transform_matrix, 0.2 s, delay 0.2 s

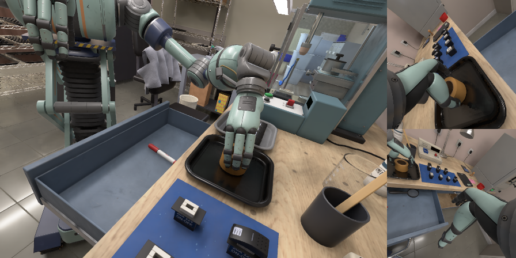R 451 48 345, 0 0 -100, 100 0 0, 96, tips 15 -12 123, 21 106 124, 4 106 125, -13 107 122. L 663 379 193, 12 13 -98, -77 64 -1, 57, tips 14 -11 124, 21 -81 126, 4 -84 125, -13 -80 122. Camera 903 140 431, -76 40 -52, 36 92 18
right matrix: -0.001 1.000 0.001 0.451 1.000 0.001 -0.001 0.048 -0.001 0.001 -1.000 0.345; gripper: 0.096; thumb: 0.015 -0.012 0.123; index: 0.021 0.106 0.124; middle: 0.004 0.106 0.125; ring: -0.013 0.107 0.122
left matrix: -0.632 -0.765 0.121 0.663 -0.754 0.644 0.130 0.379 -0.178 -0.009 -0.984 0.193; gripper: 0.057; thumb: 0.014 -0.011 0.124; index: 0.021 -0.081 0.126; middle: 0.004 -0.084 0.125; ring: -0.013 -0.080 0.122

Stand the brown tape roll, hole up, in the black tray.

left matrix: -0.631 -0.766 0.123 0.663 -0.754 0.643 0.131 0.378 -0.179 -0.010 -0.984 0.185; gripper: 0.042; thumb: 0.014 -0.032 0.121; index: 0.020 -0.070 0.124; middle: 0.004 -0.077 0.124; ring: -0.012 -0.076 0.121
